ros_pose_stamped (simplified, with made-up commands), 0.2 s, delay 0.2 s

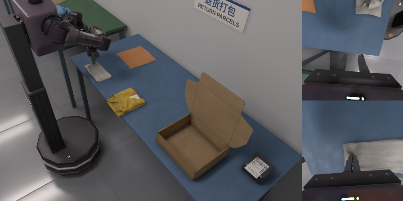R 384 105 842, 0 11 -99, 1 -99 -11, 2. L 411 304 928, 9 -6 -99, -100 -1 -9, 33. Base. Camera -287 -1461 2042, 45 55 -70, 80 -61 4
right_pose: {position: {x: 0.3837, y: 0.1046, z: 0.8421}, orientation: {x: -0.998, y: -0.003, z: -0.001, w: 0.055}}
right_gripper: {position: 0.0017}
left_pose: {position: {x: 0.4113, y: 0.3039, z: 0.9276}, orientation: {x: -0.708, y: 0.705, z: -0.052, w: 0.011}}
left_gripper: {position: 0.0334}
base: {forward: 0.0000, left: 0.0000, turn_left: 0.000}

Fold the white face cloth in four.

right_pose: {position: {x: 0.3837, y: 0.0895, z: 0.8581}, orientation: {x: -0.994, y: -0.002, z: 0.000, w: 0.107}}
right_gripper: {position: 0.0000}
left_pose: {position: {x: 0.4114, y: 0.3038, z: 0.9275}, orientation: {x: -0.708, y: 0.705, z: -0.053, w: 0.011}}
base: {forward: 0.0001, left: 0.0000, turn_left: 0.000}
